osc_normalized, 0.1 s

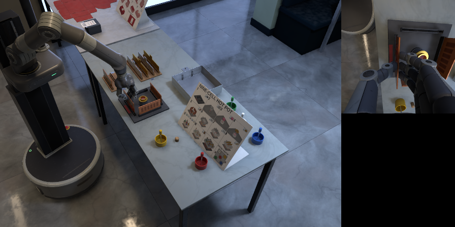R 468 376 917, 3 11 -99, 27 96 11, 0, tips 0 -13 176, 30 9 178, 0 9 178, -30 10 178. Base. Camera 1610 -412 2199, -48 49 -73, 71 70 0

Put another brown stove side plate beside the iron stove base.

[-0.006, 0.000, -0.010, 0.009, -0.009, -0.013, 1.00, 0.000, 0.000, 0.000, 0.000, 0.000, 0.000, 0.000, 0.000, 0.000, 0.000, 0.000, 0.000, 0.000, 0.000, 0.000]
